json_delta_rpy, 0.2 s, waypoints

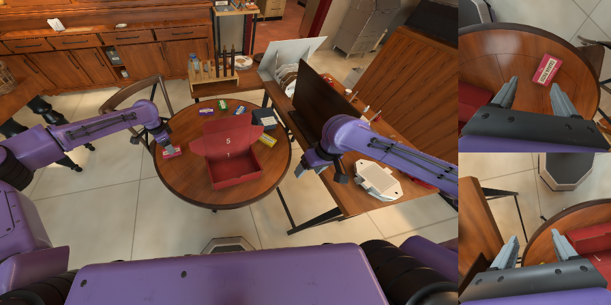R 359 -303 171, 2 0 -100, -16 99 0, 66. L 564 240 108, 9 -3 -100, 86 51 6, 66. Base. Head -4 55. Camera 121 -5 658, 57 -4 -82, -7 -100 0

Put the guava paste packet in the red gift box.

{"right": {"position": {"x": 0.0, "y": -0.8, "z": -0.3}, "rotation": {"roll": -0.2, "pitch": 0.4, "yaw": -0.1}}, "left": {"position": {"x": 36.5, "y": 17.2, "z": -3.1}, "rotation": {"roll": 1.8, "pitch": 5.1, "yaw": -13.4}}, "head": {"pan": -0.1, "tilt": -0.1}}
